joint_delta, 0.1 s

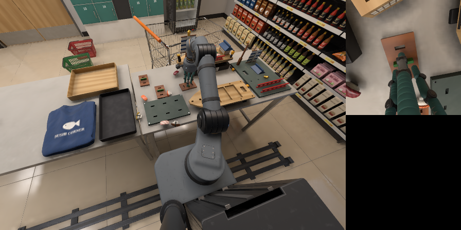R joints 31 -19 60 58 -20 73 25, 673 -187 26, 0 0 -100, -84 -54 0, 38. Torso joints 723. Base. Camera 6 148 726, 50 -16 -85, -30 -95 0

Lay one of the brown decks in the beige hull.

R519475514498505484512500 B500500500
